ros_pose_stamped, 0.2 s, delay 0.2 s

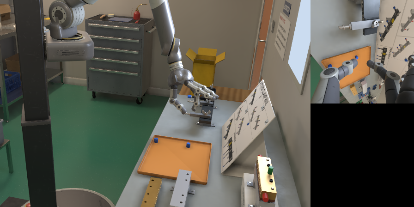R 541 -285 150, 20 -44 -87, 71 -54 44, 25, tips 0 -25 176, 30 124 157, 0 23 178, -30 125 157. Base. Camera -48 -1534 730, 30 87 -38, 95 -31 5
pose: {position: {x: 0.5406, y: -0.2850, z: 0.1502}, orientation: {x: 0.878, y: 0.406, z: -0.001, w: 0.253}}
gripper: {position: 0.0253}
thumb: {thumb_x: 0.0000, thumb_y: -0.0254, thumb_z: 0.1757}
index: {index_x: 0.0303, index_y: 0.1240, index_z: 0.1571}
middle: {middle_x: 0.0000, middle_y: 0.0232, middle_z: 0.1776}
ring: {ring_x: -0.0303, ring_y: 0.1247, ring_z: 0.1570}
base: {forward: 0.0000, left: 0.0000, turn_left: 0.000}

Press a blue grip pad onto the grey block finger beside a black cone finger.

pose: {position: {x: 0.5286, y: -0.3268, z: 0.1425}, orientation: {x: 0.829, y: 0.518, z: -0.071, w: 0.199}}
gripper: {position: 0.0259}
thumb: {thumb_x: 0.0000, thumb_y: -0.0257, thumb_z: 0.1756}
index: {index_x: 0.0303, index_y: 0.1238, index_z: 0.1573}
middle: {middle_x: 0.0000, middle_y: 0.0233, middle_z: 0.1776}
ring: {ring_x: -0.0303, ring_y: 0.1239, ring_z: 0.1571}
